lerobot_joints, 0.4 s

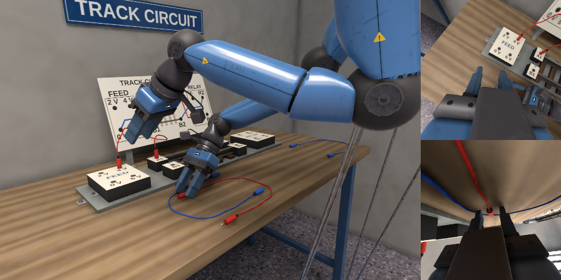R joints -37 26 40 46 -49 100, 448 216 18, -2 67 -74, -100 -3 0, 38. L joints 20 -18 129 0 -71 0, 434 344 210, 61 22 -76, 34 -94 0, 38. Torso joints 794. Base. Camera -102 608 342, 72 -65 -26, -68 -74 -4
{"right_j1.pos": -37.3, "right_j2.pos": 26.0, "right_j3.pos": 40.0, "right_j4.pos": 46.1, "right_j5.pos": -48.8, "right_j6.pos": 99.6, "right_grip.pos": 41, "left_j1.pos": 20.1, "left_j2.pos": -18.0, "left_j3.pos": 129.0, "left_j4.pos": 0.3, "left_j5.pos": -70.9, "left_j6.pos": -0.2, "left_grip.pos": 40, "t1.pos": 793.5, "forward.pos": 0.0, "left.pos": 0.0, "turn_left.pos": 0.0}

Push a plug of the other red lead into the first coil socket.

{"right_j1.pos": -37.3, "right_j2.pos": 25.9, "right_j3.pos": 40.3, "right_j4.pos": 45.9, "right_j5.pos": -48.9, "right_j6.pos": 99.8, "right_grip.pos": 0, "left_j1.pos": 20.1, "left_j2.pos": -18.0, "left_j3.pos": 129.0, "left_j4.pos": 0.4, "left_j5.pos": -70.9, "left_j6.pos": -0.2, "left_grip.pos": 40, "t1.pos": 793.5, "forward.pos": 0.1, "left.pos": 0.0, "turn_left.pos": 0.0}
